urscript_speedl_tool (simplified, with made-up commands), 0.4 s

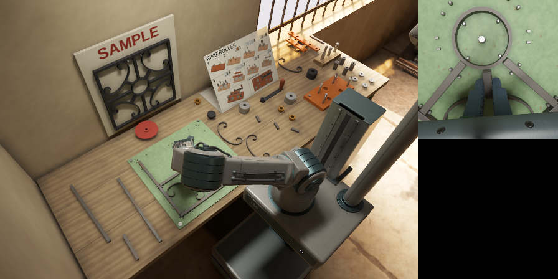R -81 1080 661, 2 99 16, 100 0 -9, 11. Base. Camera 1134, 0 79 61, 100 0 0

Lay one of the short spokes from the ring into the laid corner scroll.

speedl(in_tool([-0.008, -0.008, 0.009, -0.01, 0.01, 0.02]), a=5)
rq_move(255)
set_base([0.000, 0.000, 0.000])
